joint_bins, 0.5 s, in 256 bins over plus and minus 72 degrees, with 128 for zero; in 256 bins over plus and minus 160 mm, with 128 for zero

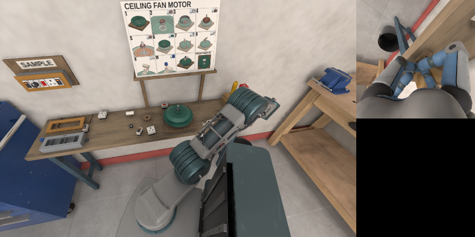R joints 126 9 45 84 -27 36 -45, -297 -576 18, 13 -38 -91, 30 -86 41, 0, tips 0 11 142, 21 0 124, 0 28 159, -21 0 124. Torso joints 516. Base. Head -78 48. Camera -44 85 707, 14 -66 -74, -98 -21 0

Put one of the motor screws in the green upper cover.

125 118 106 153 139 118 120 0 128 128 128 128 128 128 128 128 128 128 128 128 128 128 128 128 128 128
